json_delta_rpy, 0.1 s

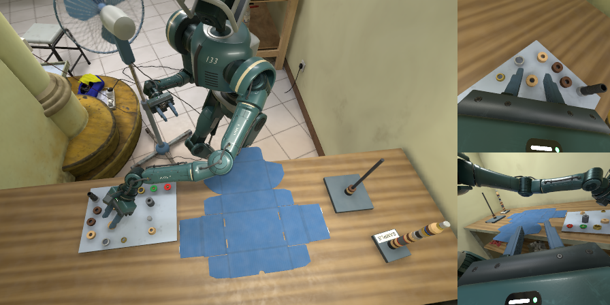R 303 -18 162, 11 99 1, 99 -11 1, 42. L 724 186 68, 76 3 -64, 4 -100 0, 42. Base. Camera 578 676 967, -36 -40 -84, -76 65 1

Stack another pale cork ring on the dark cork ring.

{"left": {"position": {"x": 1.1, "y": -0.1, "z": -4.1}, "rotation": {"roll": -0.1, "pitch": 0.0, "yaw": -0.1}}}
